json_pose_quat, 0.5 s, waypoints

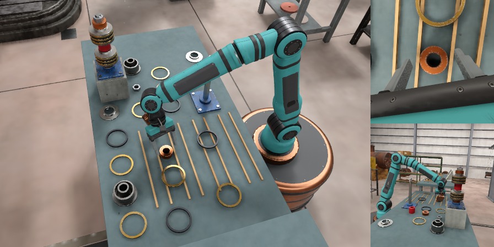R 717 62 49, -13 44 -89, 96 28 0, 80. Camera 890 746 1111, -22 -58 -79, -95 30 4
{"arm": {"position": [0.717, 0.062, 0.049], "rotation": [0.188, -0.584, -0.778, -0.139], "gripper": 0.080}}

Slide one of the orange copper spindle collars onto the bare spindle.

{"arm": {"position": [0.717, 0.062, 0.025], "rotation": [0.186, -0.592, -0.771, -0.142]}}
